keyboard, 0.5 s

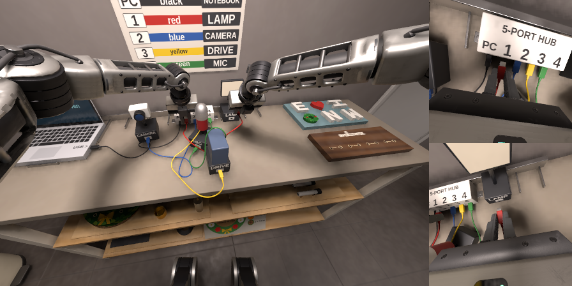R 93 314 481, -9 82 57, 99 0 15, 11. L -121 371 497, -4 96 28, 99 0 15, 15. Base. Head 0 46. Camera 422, 0 72 70, 100 0 0

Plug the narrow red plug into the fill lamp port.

R> x11 L> d1 f12 w1 x15
